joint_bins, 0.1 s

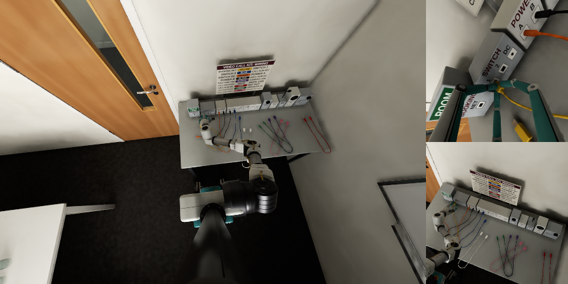R joints 45 17 -89 69 -15 -52 -82, 741 -16 49, 84 1 -55, -55 -1 -84, 7, tips 0 -4 197, 11 7 199, -12 7 198. Torso joints 484. Base. Camera 32 -12 1203, 36 -4 -93, -13 -99 0

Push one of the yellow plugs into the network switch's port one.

128 128 128 128 128 128 128 10 128 128 128 128 128 128 128 128 128 128 128 128 128
